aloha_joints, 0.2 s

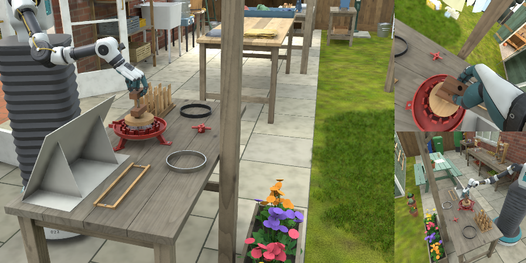R joints 25 40 75 36 -66 14, 543 -520 989, 5 14 -99, 94 -35 0, 31, tips 15 23 124, 23 69 125, 6 70 125, -10 43 56, -22 42 51. Torso joints 461. Base. Camera 705 -2153 1509, 5 92 -40, 100 -6 -1
[0.437, 0.691, 1.317, 0.635, -1.143, 0.237, 0.32, 0.015, 0.023, 0.124, 0.023, 0.069, 0.125, 0.006, 0.070, 0.125, -0.010, 0.043, 0.056, -0.022, 0.042, 0.051, 0.461, 0.000, 0.000, 0.000]

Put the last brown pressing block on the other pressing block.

[0.431, 0.674, 1.288, 0.627, -1.111, 0.222, 0.17, 0.016, 0.040, 0.120, 0.022, 0.061, 0.123, 0.006, 0.062, 0.123, -0.010, 0.043, 0.056, -0.022, 0.042, 0.051, 0.461, 0.000, 0.000, 0.000]
